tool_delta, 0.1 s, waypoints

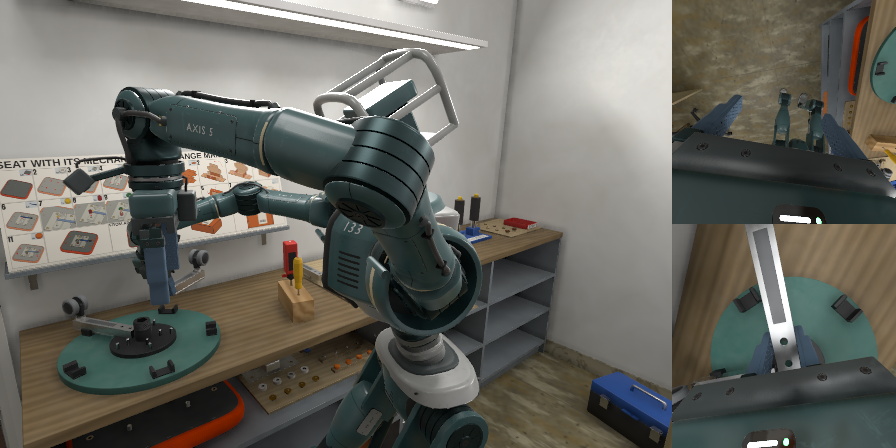R -489 489 1111, 10 94 33, 95 0 -30, 30. L -225 206 513, 0 100 0, -26 0 97, 110. Base. Camera 1408, 0 25 97, 100 -1 0

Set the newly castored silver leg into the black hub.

R473465536509501474470 L500500500 B500500500
